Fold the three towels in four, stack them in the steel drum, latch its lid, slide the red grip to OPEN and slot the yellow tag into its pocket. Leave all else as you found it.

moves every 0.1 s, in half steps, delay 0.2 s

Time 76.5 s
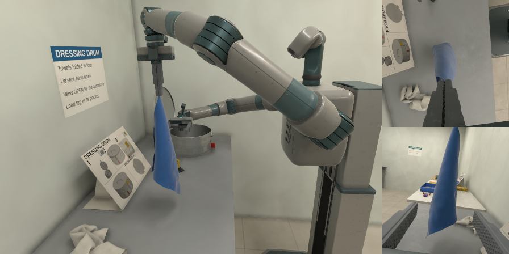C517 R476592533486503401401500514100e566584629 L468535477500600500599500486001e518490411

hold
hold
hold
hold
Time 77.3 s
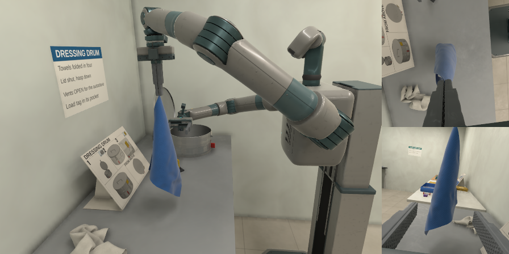C517 R476592533486503401401500514100e566584629 L468535477500600500599500486001e518490411

hold
hold
hold
hold
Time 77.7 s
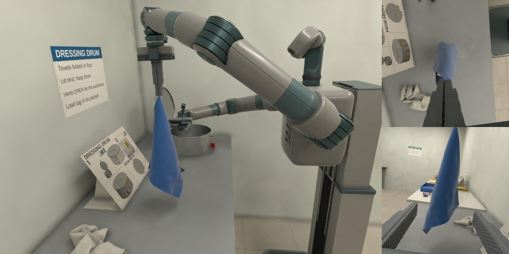C517 R476592533486503401401500514100e566584629 L468535477500600500599500486001e518490411

hold
hold
hold
hold
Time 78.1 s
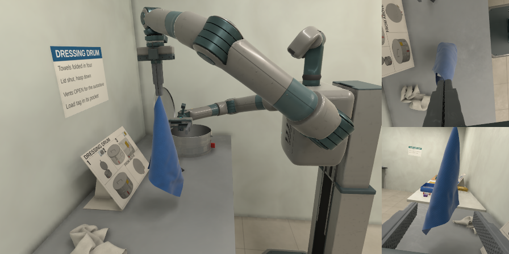C517 R476592533486503401401500514100e566584629 L468535477500600500599500486001e518490411

hold
hold
hold
hold
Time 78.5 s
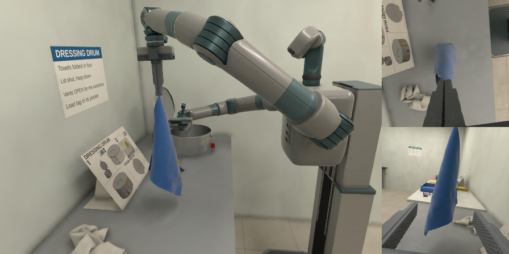C517 R476592533486503401401500514100e566584629 L468535477500600500599500486001e518490411

hold
hold
hold
hold
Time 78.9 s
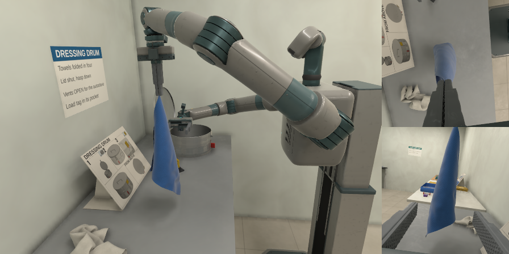C517 R476592533486503401401500514100e566584629 L468535477500600500599500486001e518490411

hold
R506498494500502500460 L501500496500478500500e503494509
R508496491500502500460 L501500496500456500500
R513494487500504500460 L498498496500438500500
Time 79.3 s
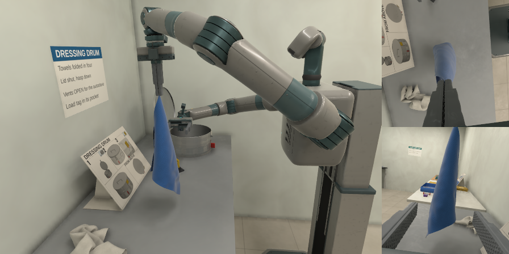C517 R476592533486503401401500514100e566584629 L468535477500600500599500486001e518490411

R513492484499504502489 L498498496500434500500
R513492484 L496498495501432503500
R512492486500502500500 L498498496501432503500
R512492486500502500500 L498498496499432502500
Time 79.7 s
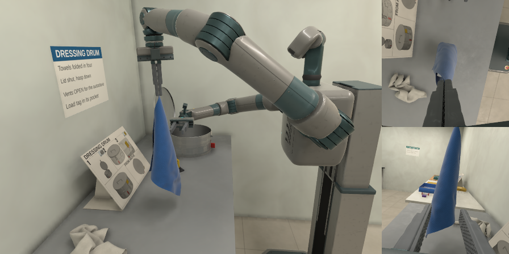C517 R478592532484503401401500516050e568584630 L467535477501600500598500519001e519488412

R513492487 L498498496500432500500
R513494487500504500500 L498498496500432500500
R513494487 L498498496502432501500e508488513
R513492484500504500500 L498498496502434501500
